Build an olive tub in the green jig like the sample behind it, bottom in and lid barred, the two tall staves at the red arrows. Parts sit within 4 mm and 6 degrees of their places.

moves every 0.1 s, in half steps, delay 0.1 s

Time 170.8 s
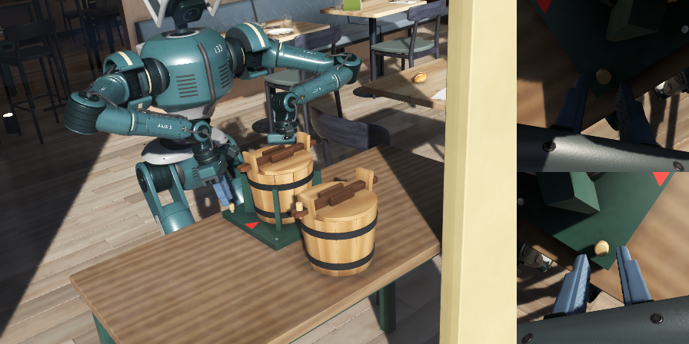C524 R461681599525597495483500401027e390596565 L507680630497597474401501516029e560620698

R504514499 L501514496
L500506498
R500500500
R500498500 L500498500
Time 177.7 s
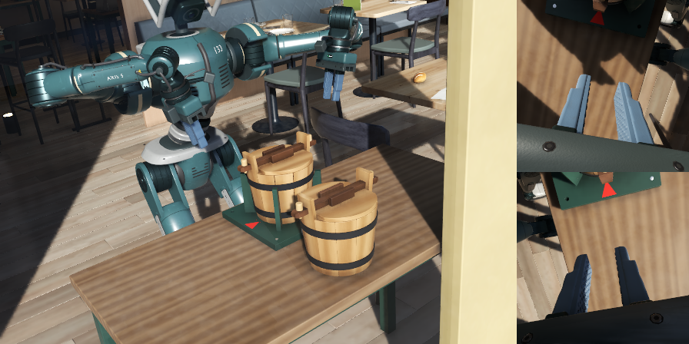C524 R453623566521597515558500418025e369579572 L540622628480597484441501581026e564596705

hold
hold
hold
hold
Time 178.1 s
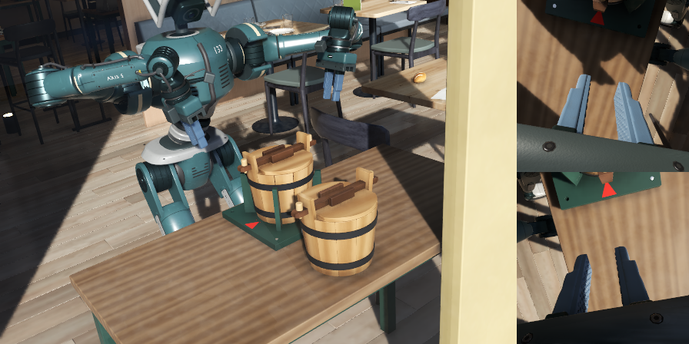C524 R453623566521597515558500418025e369579572 L540622628480597484441501581026e564596705

done
